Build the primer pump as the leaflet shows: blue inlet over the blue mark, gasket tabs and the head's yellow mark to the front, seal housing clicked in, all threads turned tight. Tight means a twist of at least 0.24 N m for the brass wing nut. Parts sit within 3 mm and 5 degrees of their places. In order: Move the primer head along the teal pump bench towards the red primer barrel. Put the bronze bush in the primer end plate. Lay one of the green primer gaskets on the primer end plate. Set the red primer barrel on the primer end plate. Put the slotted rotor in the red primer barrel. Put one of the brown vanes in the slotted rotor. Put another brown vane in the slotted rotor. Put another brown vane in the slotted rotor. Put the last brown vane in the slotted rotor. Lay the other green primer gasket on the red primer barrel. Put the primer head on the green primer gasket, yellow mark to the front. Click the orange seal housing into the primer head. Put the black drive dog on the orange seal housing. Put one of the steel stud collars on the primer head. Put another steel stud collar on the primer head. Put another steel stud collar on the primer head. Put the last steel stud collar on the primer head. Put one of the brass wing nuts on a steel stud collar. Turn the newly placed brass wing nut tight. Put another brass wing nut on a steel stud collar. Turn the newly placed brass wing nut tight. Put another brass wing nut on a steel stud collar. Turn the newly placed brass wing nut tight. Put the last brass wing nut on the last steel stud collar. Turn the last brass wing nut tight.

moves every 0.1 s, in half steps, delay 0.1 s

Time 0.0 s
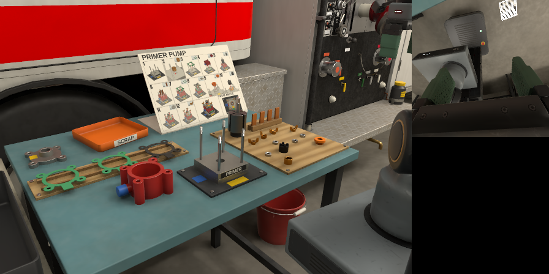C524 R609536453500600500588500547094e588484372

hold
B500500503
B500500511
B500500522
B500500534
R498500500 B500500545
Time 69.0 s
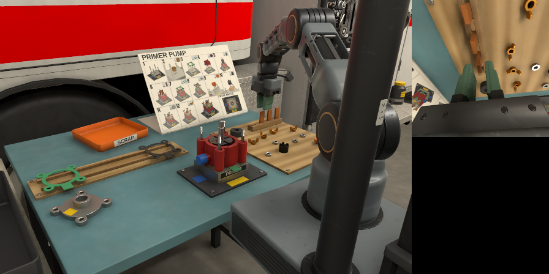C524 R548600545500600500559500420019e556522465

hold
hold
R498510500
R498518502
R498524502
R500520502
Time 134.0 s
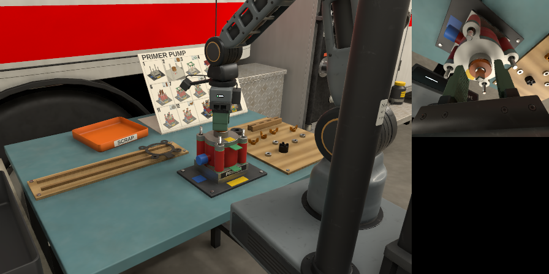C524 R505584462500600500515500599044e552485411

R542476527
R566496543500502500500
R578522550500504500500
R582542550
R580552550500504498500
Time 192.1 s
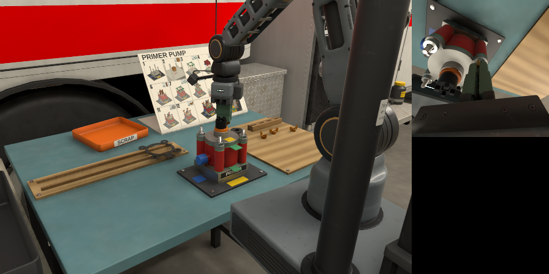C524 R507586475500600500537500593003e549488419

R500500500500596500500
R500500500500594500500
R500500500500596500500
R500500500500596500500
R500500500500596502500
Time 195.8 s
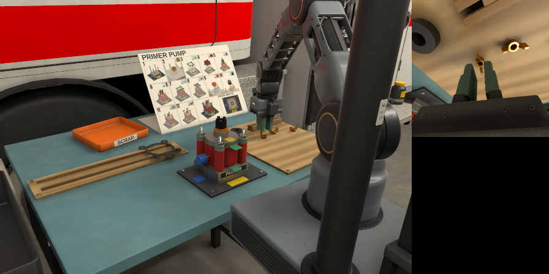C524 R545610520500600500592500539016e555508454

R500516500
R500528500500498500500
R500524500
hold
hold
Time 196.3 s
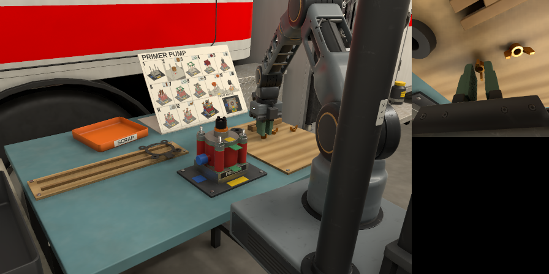C524 R545615520500600500592500540016e555510456

hold
R500500500500500500484
hold
hold
hold
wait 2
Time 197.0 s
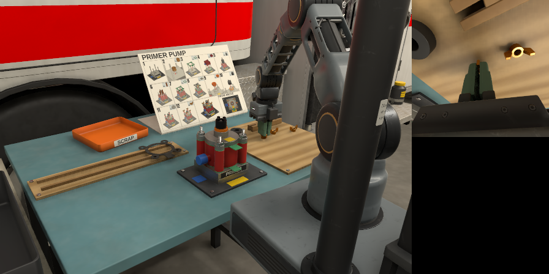C524 R545615520500600500592500540004e555510456

R500498500
R500494500
R495480490500492500500
R486462473500474500500
R472446452500450500500
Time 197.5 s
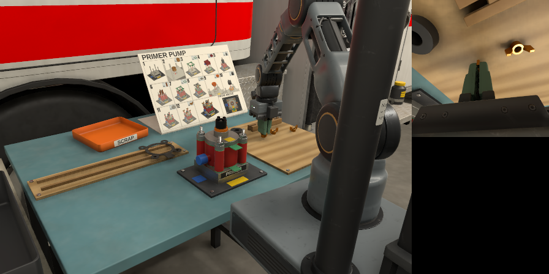C524 R544612518500600500590500544003e555508455

R461440433500430500500
R454440419500416500500
R451440414500410500500
R449438412500408500500
R451440412498410498500
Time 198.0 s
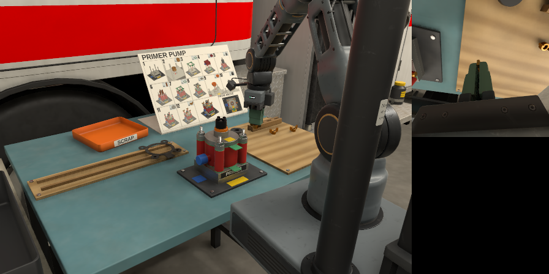C524 R533596499500600501540499591003e552495437

R451440412498410498500
R449440414498410500500
R449440414500408500500
R451442412500408500500
R449448408498406500500
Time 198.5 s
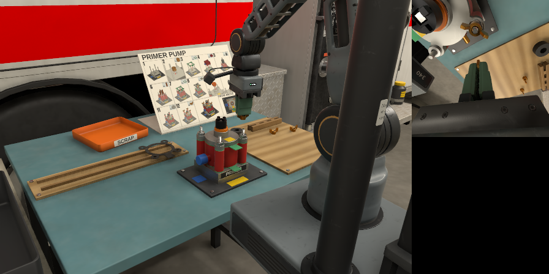C524 R520581476500600501460499592003e554486416

R446460406498402500500
R444480406498402500500
R447504408500404500500
R456520425500422500500
R470528450498446500500
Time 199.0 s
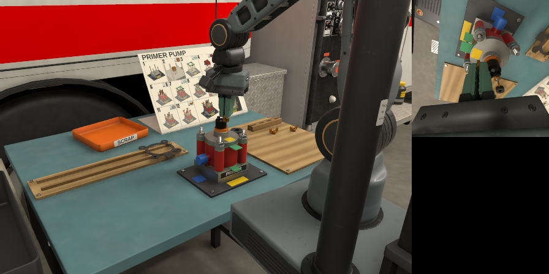C524 R506575452500600501404500530003e560483402

R484524473498470500500
R493514491
R500504496500498500500
hold
hold
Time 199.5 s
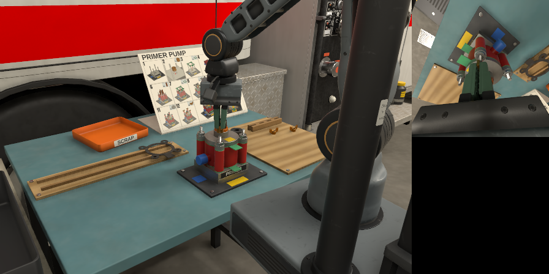C524 R504579447500600500401500511003e559483402

R498506500
R500514500
R500518500
R500516500
R500518500
R500520500500506500500
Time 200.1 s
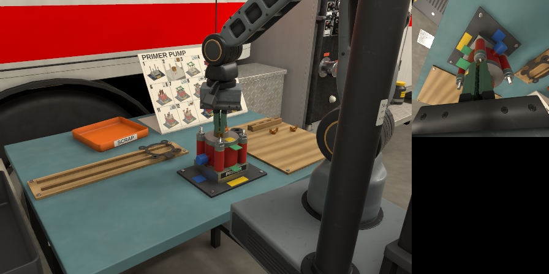C524 R503582447500600500401500511003e557484403

R500514500500544500500
R500504500500584500500
R500504498500604500500
R500504498500608500500
R500504498498610500500
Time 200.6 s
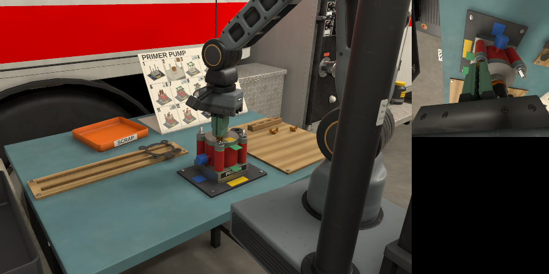C524 R504585447500600500418500557003e556484404

R500504498498608502500
R500504498500610502500
R500504498498602502500
R500504498498566502500
hold
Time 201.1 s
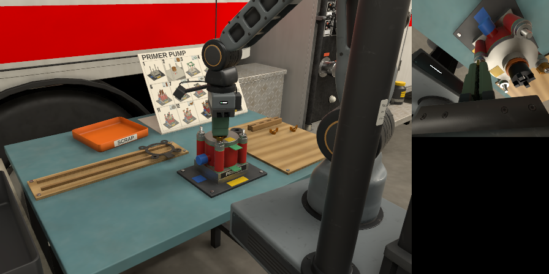C524 R504585447500600501499499600003e556484404

hold
hold
R500504498500502500510
hold
hold
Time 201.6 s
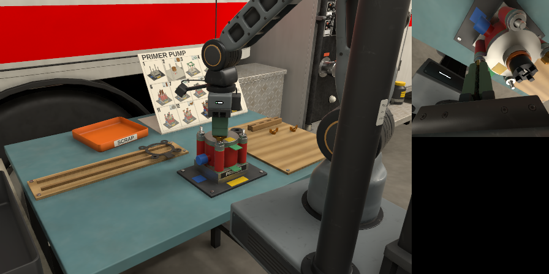C524 R504585447501600501511499599003e556484404

hold
hold
hold
R500494500
R500486500
R500486500
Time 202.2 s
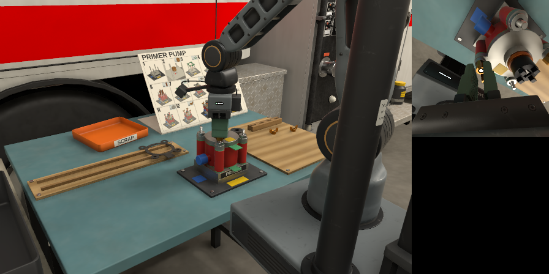C524 R503585447500600500511499599013e556484404

R500492500
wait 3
R500500502500500500487
hold
R500500500
hold
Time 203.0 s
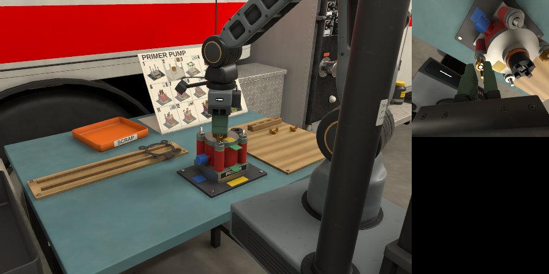C524 R504583447500600501511499599013e557484404

hold
hold
R495500512
R488502531
R489508535
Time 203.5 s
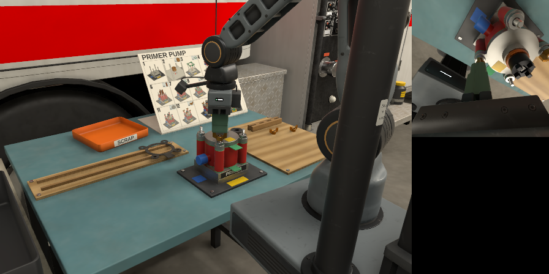C524 R503583448500600501511499599000e556484404

R502516520
R516516505500498502500
R528508496
R533500489500500500500
R540500479
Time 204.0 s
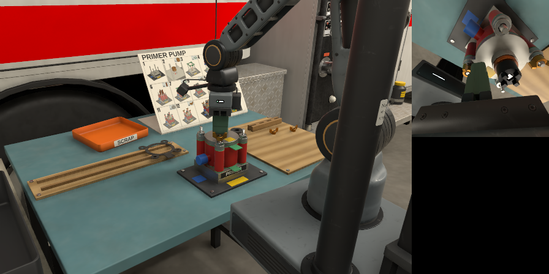C524 R505586452500600500510500599000e555484406

R532500467
R513500459
R487500459
R461500467
R443500486
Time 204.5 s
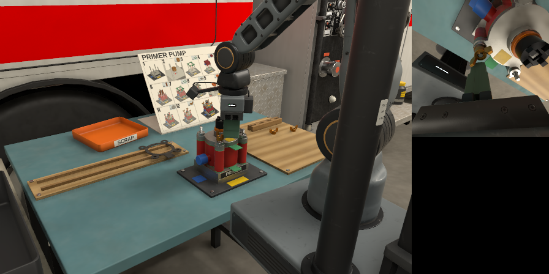C524 R510585444500600501511499599000e560483401

R436500505
R444500522
R465500535
R489500543
R513500543
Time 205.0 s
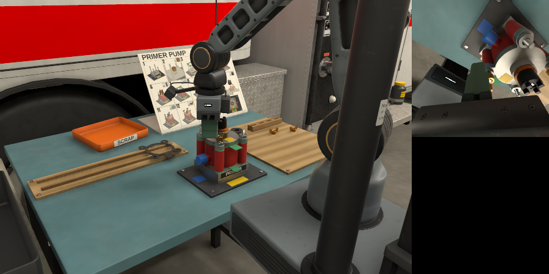C524 R497586446501600500511500599000e551485407

R539500533
R559500513
R564498495
R558500477
R535500463
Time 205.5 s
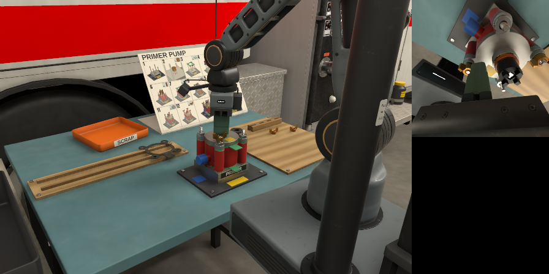C524 R506586452500600500511500599000e556484406

R509500457
R485500457
R457500469
R441500489
R436500507
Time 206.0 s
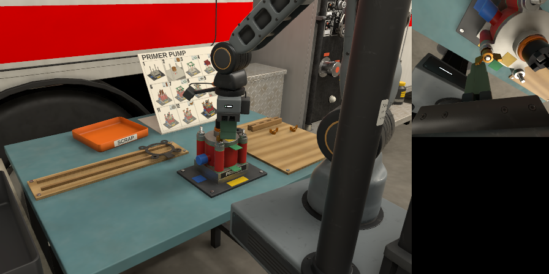C524 R507585443500600501511499599000e559483401

R446500522
R467500537
R493500543
R517500543
R543500531
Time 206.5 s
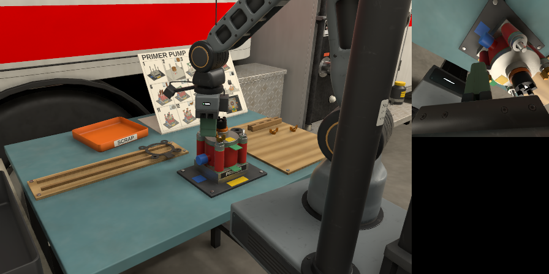C524 R496586448500600500511500599000e551485408

R559500511
R564500493
R556500476
R531498461
R505500456
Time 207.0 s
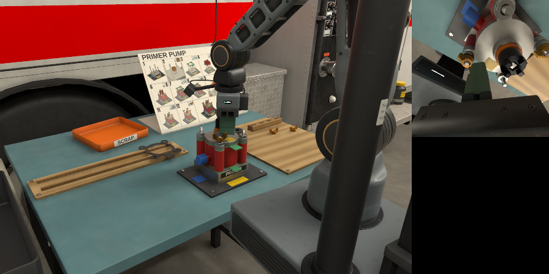C524 R509586450500600500511500599000e558484404

R481500459
R456500471
R441500491
R435500509
R446500526
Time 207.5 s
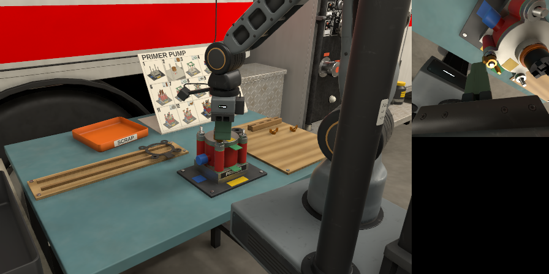C524 R503585442500600501511499599000e557484403

R471500540
R499500542
R521500540
R544500527
R561500507
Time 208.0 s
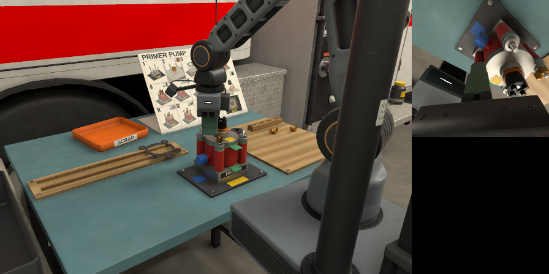C524 R498586451500600500511500599000e551485408

R563500489
R554500474
R527500462
R501500458
R479500460
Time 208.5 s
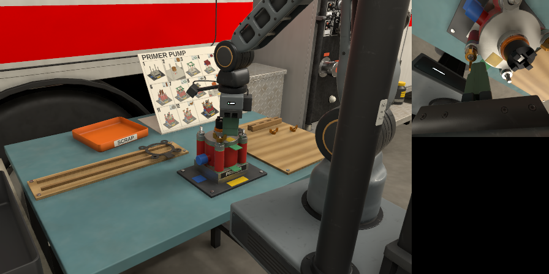C524 R510585448499600501511499599000e560483402

R454500472
R439500493
R437500513
R453496520
R479488514
